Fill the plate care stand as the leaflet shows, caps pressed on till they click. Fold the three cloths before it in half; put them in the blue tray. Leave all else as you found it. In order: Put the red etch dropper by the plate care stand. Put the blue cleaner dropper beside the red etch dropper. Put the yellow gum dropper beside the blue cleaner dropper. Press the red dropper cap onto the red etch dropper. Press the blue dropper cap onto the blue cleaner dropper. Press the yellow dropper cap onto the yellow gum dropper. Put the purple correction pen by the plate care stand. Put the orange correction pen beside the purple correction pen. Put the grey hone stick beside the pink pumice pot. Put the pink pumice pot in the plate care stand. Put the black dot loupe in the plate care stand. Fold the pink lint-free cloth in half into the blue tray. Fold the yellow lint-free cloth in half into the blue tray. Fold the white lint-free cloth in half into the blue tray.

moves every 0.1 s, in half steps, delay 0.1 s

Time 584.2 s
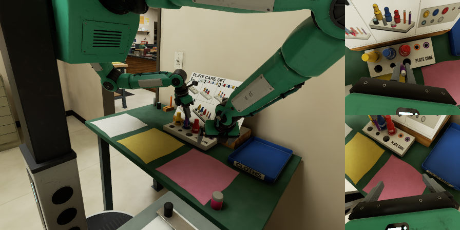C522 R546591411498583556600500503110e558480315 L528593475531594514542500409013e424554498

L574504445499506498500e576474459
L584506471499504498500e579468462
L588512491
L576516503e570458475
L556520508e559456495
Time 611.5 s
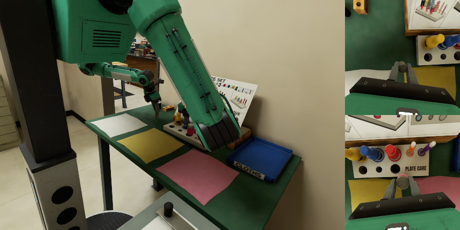C522 R528601467515597521581499442035e534551364 L485601506529594519555500417021e382543527

R500518529e512496532 L507498473500506500500
R502514519
R500508509
L497498499
hold
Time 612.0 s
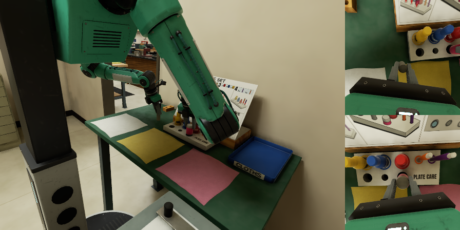C522 R529605473515597521582500442035e535551369 L486601501529594518552500415021e384544527

R499498498
hold
hold
R501502502
R503508503
R501510502
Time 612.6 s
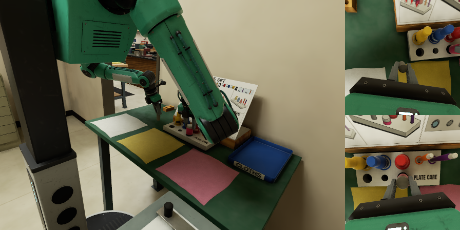C522 R529606473515597521582500442035e535551369 L486601501529594518552500415021e384544527

R499510498
R499514498
R499516498
R497518499
R497518499
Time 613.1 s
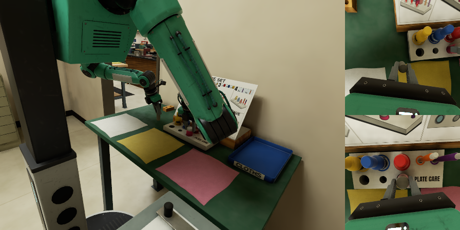C522 R529610474515597521582500442035e534552370 L486601501529594518552500415021e384544527

R499518498
R499516498
hold
R498502496
hold
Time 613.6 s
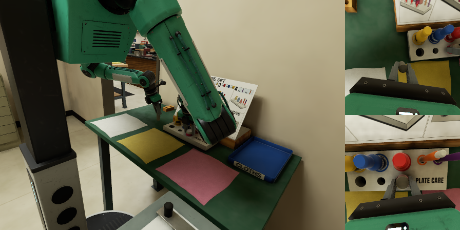C522 R529614474515597521582500442035e533552370 L486601501529594518552500415021e384544527

hold
R498500496
R499498498500500500517
hold
hold
hold
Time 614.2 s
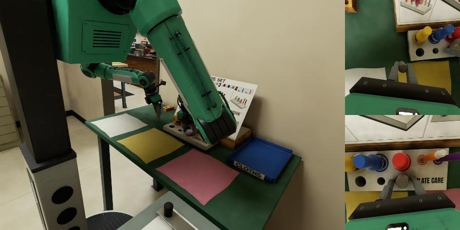C522 R529614474515597521582500442052e533552370 L486601501529594518552500415021e384544527

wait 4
R495478494e499500498
R492456488e503496492
R496442477e513488481
R502440464502496499500e521482469 L502498495500498500500
R519458439503492497500e528472439 L523498483500492500500
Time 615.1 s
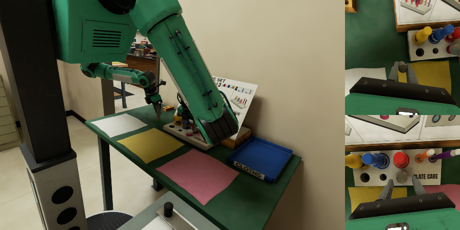C522 R529606471515597522582500442052e535551367 L486601501529594518552500415021e384544527

R536478418505490496500e531458412 L548498470500486500500
R542490409505488498500e530448401 L571498457500480500500
R544492408505486498500e528440400 L585498449500476500500
R540492414505488498500 L587498446502474499500
R534492424505490498500 L583500450501476497500
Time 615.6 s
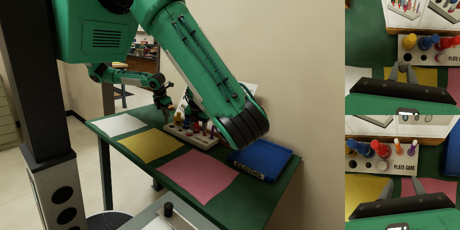C522 R539599448515595528588500452052e544535339 L503601491525594523566500425021e406552514

R525494438504492498500 L565508464499484498500
R518494457503494497500 L545514478
R507496477501496497500 L527516488
L518512492
L509506496
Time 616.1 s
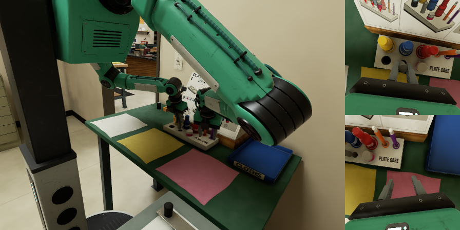C522 R545599436515594531590500457052e546526328 L518605484523594525573500432021e419553504

R498498501
hold
hold
hold
L496502500
L495506498
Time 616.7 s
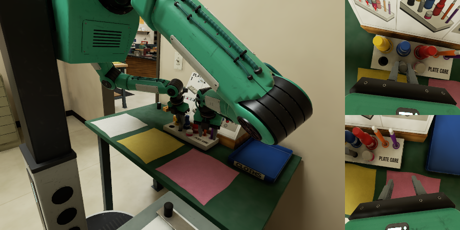C522 R545599436515594531590500457052e546526328 L519605483524594525573500432021e419553504

L495510498
L496510500
L498512501
L498516501e505498502
L497520499
